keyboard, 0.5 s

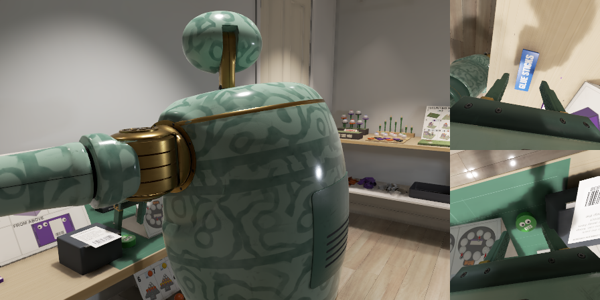R -279 382 933, -20 97 15, -60 0 -80, 67. L -528 384 606, 0 100 0, -83 0 55, 64. Base. Camera 1249, 0 18 98, 100 1 0

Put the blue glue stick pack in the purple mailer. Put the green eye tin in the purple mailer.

R> a11 f44 w5 L> f44 s1
